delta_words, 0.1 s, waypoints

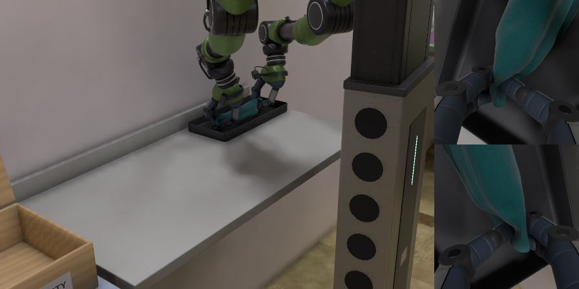R 116 619 1740, -37 91 17, -53 -36 77, 0, tips 0 1 144, 12 10 150, -12 15 143. L -12 618 1590, -23 91 34, 88 34 -34, 0, tips 0 3 144, 12 -9 150, -12 -15 143. Base. Camera 642, -1 40 92, 100 3 0

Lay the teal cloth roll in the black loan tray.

R right 1 down 1 near 1 tipnear 1 tipright 2t500516490i500474487m500498499 L down 1 near 3 tipnear 2 tipright 1t500482490i500526487m500503499 B500500500
